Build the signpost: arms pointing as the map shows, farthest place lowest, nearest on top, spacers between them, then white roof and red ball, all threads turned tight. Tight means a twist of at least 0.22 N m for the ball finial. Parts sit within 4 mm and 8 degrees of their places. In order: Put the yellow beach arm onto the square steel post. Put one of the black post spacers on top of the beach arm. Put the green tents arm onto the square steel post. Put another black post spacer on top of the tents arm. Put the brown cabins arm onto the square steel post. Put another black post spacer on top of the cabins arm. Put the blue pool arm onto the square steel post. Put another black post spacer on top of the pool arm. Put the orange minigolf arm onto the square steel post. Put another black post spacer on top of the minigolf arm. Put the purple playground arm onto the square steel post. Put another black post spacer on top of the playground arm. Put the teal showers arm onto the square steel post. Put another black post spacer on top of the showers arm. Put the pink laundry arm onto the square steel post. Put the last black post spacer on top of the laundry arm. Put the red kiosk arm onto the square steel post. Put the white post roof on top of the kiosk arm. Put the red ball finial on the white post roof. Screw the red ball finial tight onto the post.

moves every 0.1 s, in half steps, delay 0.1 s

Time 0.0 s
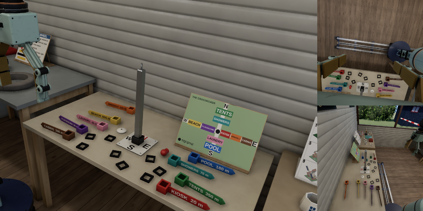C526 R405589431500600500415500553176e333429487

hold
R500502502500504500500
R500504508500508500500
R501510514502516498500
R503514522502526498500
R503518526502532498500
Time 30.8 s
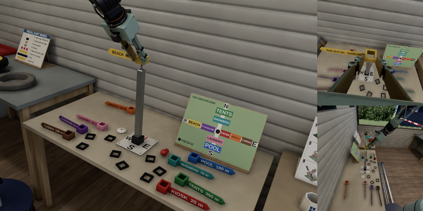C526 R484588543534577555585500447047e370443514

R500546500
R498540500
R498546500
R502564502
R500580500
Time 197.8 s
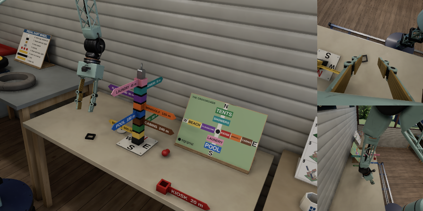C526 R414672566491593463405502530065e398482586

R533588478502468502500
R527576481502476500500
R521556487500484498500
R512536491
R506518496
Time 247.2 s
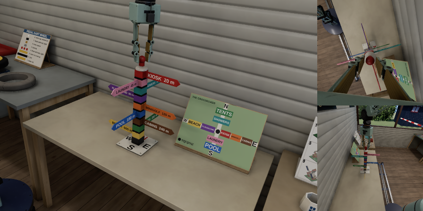C526 R489586550500600500575500566046e383452541

R500500500500422500500
R500500500500420500500
R500500500500420500500
R500500500500420500500
R500500500500422500500
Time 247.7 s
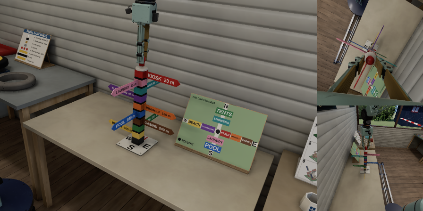C526 R489586550500600500508500600046e383452541

R500500500500422500500
R500500500500420500500
R500500500500420500500
R500500500500422500500
R500500500500422500500
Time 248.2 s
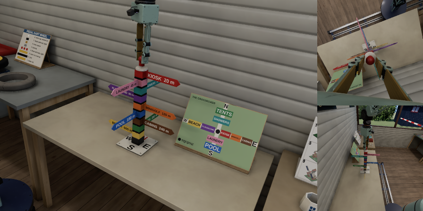C526 R489586550500600500438500578046e382452541

R500500500500420500500
R500500500500420500500
R500500500500422500500
R500500500500422500500
R500500500500422500500
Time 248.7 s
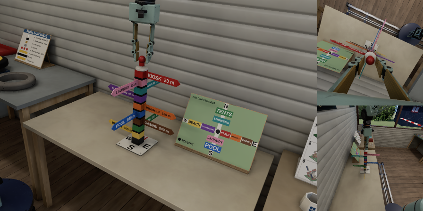C526 R489586550500600500401500514046e382452541

R500500500500420500500
R500500500500420500500
R500500500500420500500
R500500500500430500500
R500500500500442500500
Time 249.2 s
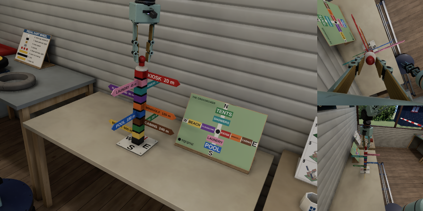C526 R489586550500600500417500444046e382452541

R500500500500462500500
R500500500500484500500
hold
hold
R500500500500500500475
hold
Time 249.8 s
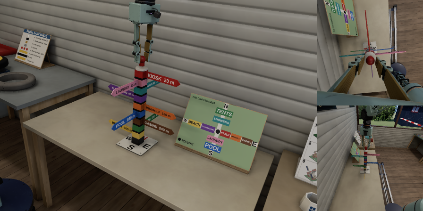C526 R489586550500600500428500430045e382452541

hold
hold
hold
hold
R500500500500514500500
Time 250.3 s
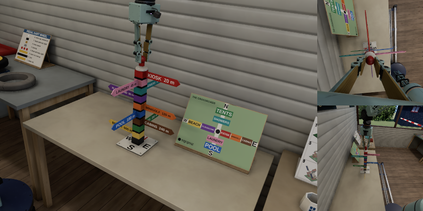C526 R489586550500600500428500430033e382452541

R500500500500538500500
R500500500500558500500
R500500500500572500500
R500500500500578500500
R500500500500580500500
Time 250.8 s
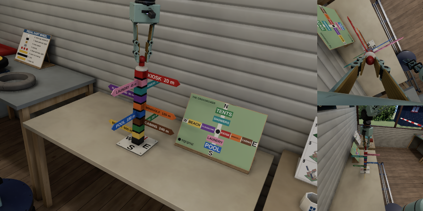C526 R489586550500600500404500471033e382452541

R500500500500580500500
R500500500500578500500
R500500500500578500500
R500500500500580500500
R500500500500580500500
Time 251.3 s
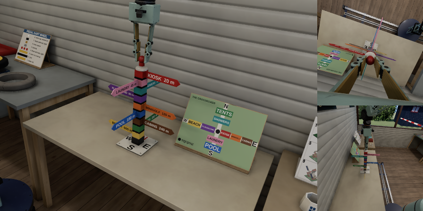C526 R489586550500600500414500551033e382452541

R500500500500580500500
R500500500500580500500
R500500500500578500500
R500500500500578500500
R500500500500578500500
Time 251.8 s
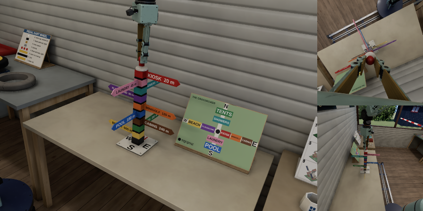C526 R489587550500600500473500596033e382452541

R500500500500580500500
R500500500500580500500
R500500500500580500500
R500500500500580500500
R500500500500580500500
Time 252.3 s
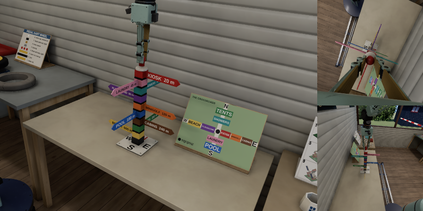C526 R489587550500600500547500588033e382452541

R500500500500578500500
R500500500500578500500
R500500500500580500500
R500500500500580500500
R500502500500580500500
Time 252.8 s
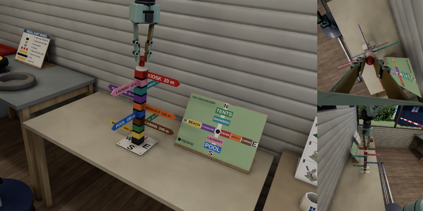C526 R489587550500600500595500532033e382452541

R500502500500580500500
R500502500500580500500
R500502500500578500500
R500502500500578500500
R500502500500580500500
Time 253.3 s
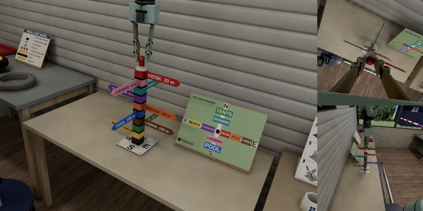C526 R489587550500600500591500459033e382452541

R500502500500580500500
R500502500500580500500
R500502500500578500500
R500502500500566500500
R500502500500548500500
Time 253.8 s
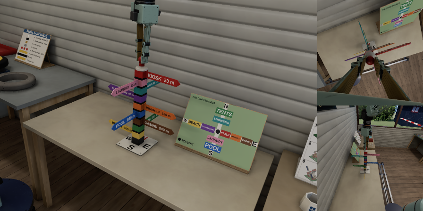C526 R489587550500600500541500409033e382452541

R500502500500526500500
hold
R500502500500502500500
hold
hold
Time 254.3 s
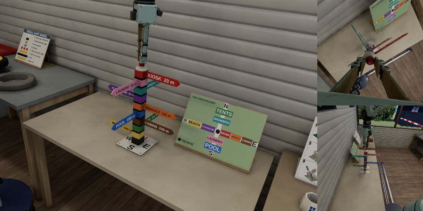C526 R489587550500600500530500404033e382452541

R500502500500498500512
hold
hold
hold
R500498500500496500500
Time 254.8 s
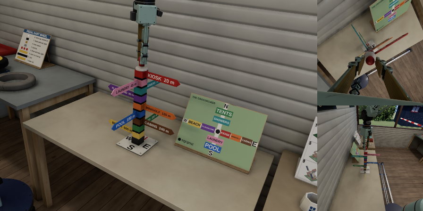C526 R489587550500600500530500405046e382452541

R500498500500476500500
R500500500500452500500
R500500500500434500500
R500500500500424500500
R500500500500420500500
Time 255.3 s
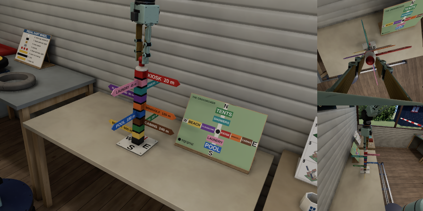C526 R489587550500600500570500429046e382452541

R500500500500420500500
R500500500500422500500
R500500500500420500500
R500500500500420500500
R502500500500420500500
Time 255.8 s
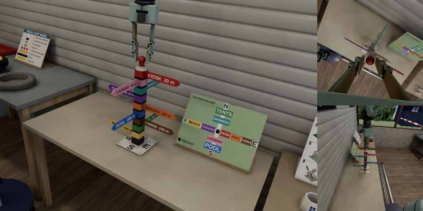C526 R489587550500600500600500497046e382452541

R500500500500422500500
R500500500500422500500
R500500500500422500500
R500500500500420500500
R500500500500420500500
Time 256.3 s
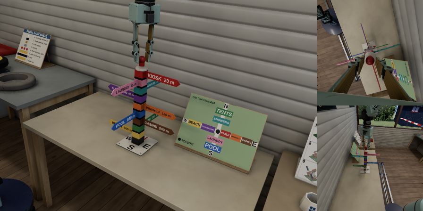C526 R489587550500600500575500566046e382452541

R500500500500420500500
R500500500498420500500
R500500500498420500500
R500500500500422500500
R500500500500422500500
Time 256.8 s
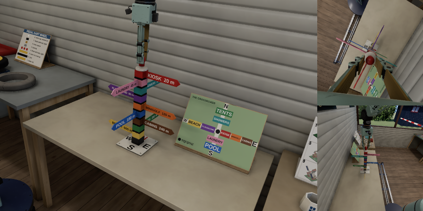C526 R489587550500600500509500600046e382452541

R500500500500422500500
R500500502500420500500
R500500500500420500500
R500500500500420500500
R500500500500422500500
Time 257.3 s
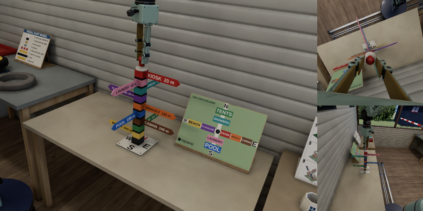C526 R489587550500600500437500578046e382452541

R500500500500422500500
R500500500500420500500
R500500500500420500500
R500500500500422500500
R500502500500422500500
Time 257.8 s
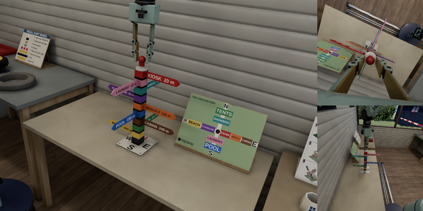C526 R489587550500600500402500521046e382452541

R500500500500420500500
R500500500500420500500
R500500500500420500500
R500500500500428500500
R500500500500442500500
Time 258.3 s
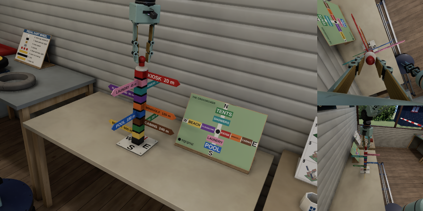C526 R489587550500600500417500444046e383452541

R500500500500462500500
hold
hold
hold
R500500500500500500475
hold
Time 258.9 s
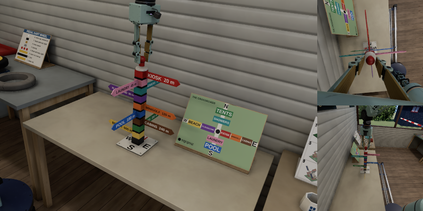C526 R489587550500600500428500431046e383452541

hold
hold
hold
hold
R500500500500514498500
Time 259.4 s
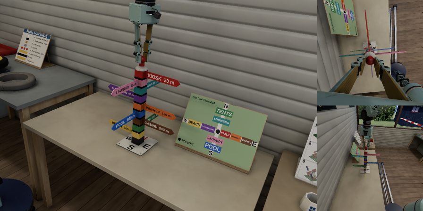C526 R489587550500600500428500430033e383452541

R500500500500538498500
R500500500500558500500
R500500500500572500500
R500500500500578500500
R500500500500578500500
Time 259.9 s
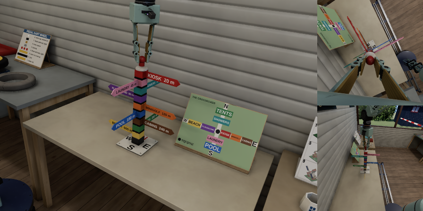C526 R489587550500600500402500478033e383452541

R500500500500580500500
R500500500500580500500
R500500500500580500500
R500500500500580500500
R500500500500580500500
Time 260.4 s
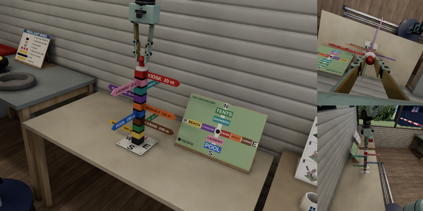C526 R489587550500600500411500545033e383452541

R500500500500578500500
R500500500500578500500
R500500500500580500500
R500500500500580500500
R500500500500580500500
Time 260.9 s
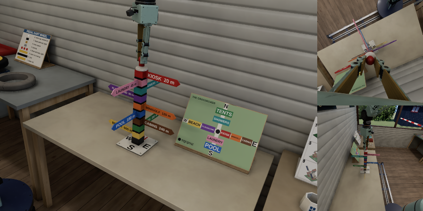C526 R489587550500600500473500596033e383452541

R500500500500580500500
R500500500500580500500
R500500500500580500500
R500500500500578500500
R500500500500578500500
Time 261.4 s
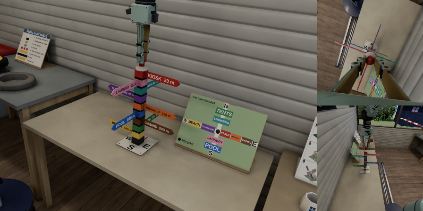C526 R489587550500600500540500592033e383452541

R500500500500578500500
R500500500500580500500
R500500500500580500500
R500500502500580500500
R500500502500580500500
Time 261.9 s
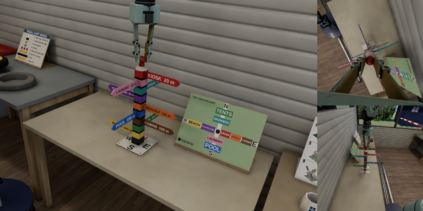C526 R489587550500600500595500532033e383452541

R500500500500578500500
R500500500500578500500
R500500500500580500500
R500500502500580500500
R500500502500580500500
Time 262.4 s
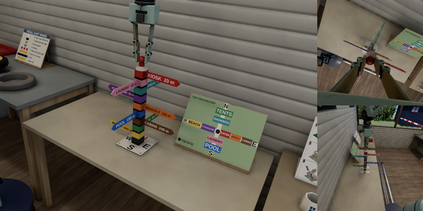C526 R489587550500600500591500459033e382452541

R500500500500580500500
R500500500500580500500
R500500500500576500500
R500500502500566500500
R500500502500550500500
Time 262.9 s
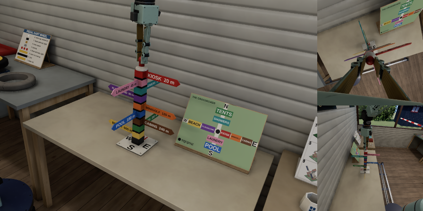C526 R489587550500600500546500411033e382452541

R500500500500528500500
hold
hold
R500500500500498500512
hold
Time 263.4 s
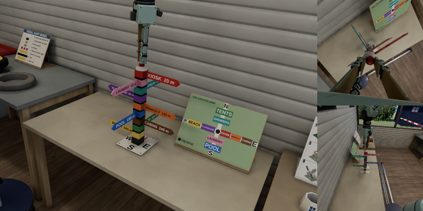C526 R489587550500600500530500405033e382452541

R500500500500500500500
hold
R500500500500496500500
R500500500500476500500
R500500500500452500500
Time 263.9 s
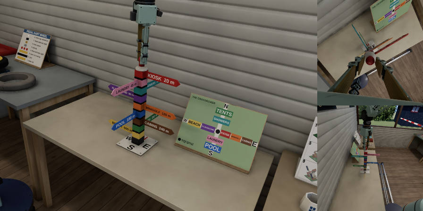C526 R489587550500600500537500407046e382452541

R500500500500434500500
R500500500500424500500
R500500500500420500500
R500500500500420500500
R500500500500420500500
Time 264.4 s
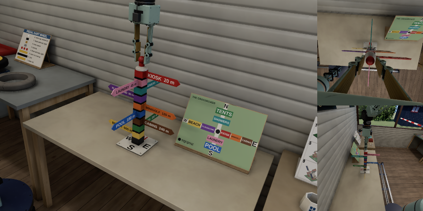C526 R489587550500600500588500453046e382452541

R500500500500422500500
R500500500500422500500
R500500500500420500500
R500500500500420500500
R500500500500420500500
